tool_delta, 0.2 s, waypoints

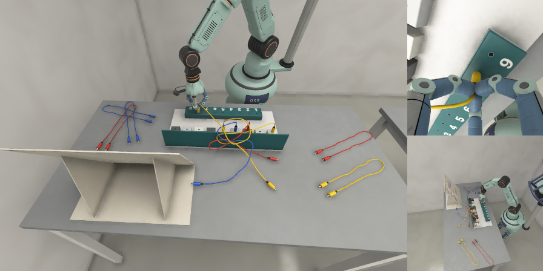R -42 616 745, 10 99 -6, 8 5 100, 2, tips 0 -9 132, 7 4 133, -9 5 133. Base. Camera 688, -2 74 67, 100 2 0

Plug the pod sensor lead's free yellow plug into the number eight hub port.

R499500494500500500511t500486508i511506506m490505506 B500500500
